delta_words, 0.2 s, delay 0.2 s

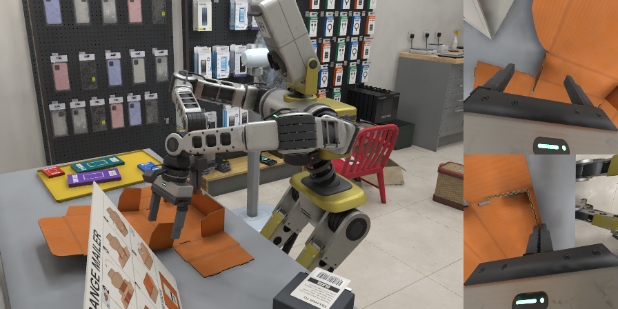R -105 538 1168, -1 100 -1, 85 2 53, 2. L -165 528 934, -22 96 -17, -64 -1 77, 100. Base. Camera 602, 0 34 94, 100 -1 0

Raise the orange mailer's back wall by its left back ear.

R down 13 away 1 tipaway 1 cw 1 close 2 L left 1 near 1 tipaway 7 ccw 33 tipright 2 B500500500
